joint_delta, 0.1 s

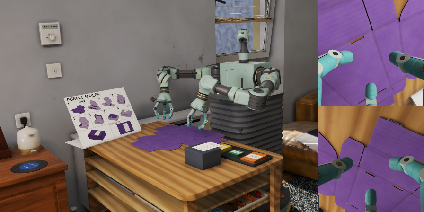R joints 93 53 -92 112 -120 83 47, 518 -212 827, 27 22 -94, -95 20 -23, 59, tips 0 -38 146, 32 19 147, -33 19 146. L joints 78 30 -71 109 -143 108 51, 520 63 829, 26 -22 -94, 96 19 22, 59, tips 0 38 146, 33 -19 147, -33 -19 147. Torso joints 211. Base. Camera 1712 1438 1312, -56 -80 -20, -81 58 -6

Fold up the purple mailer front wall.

R498495499490502499495501t500500500i500500500m500500500 L497499500490502496494501i500500500m500500500 B457485500
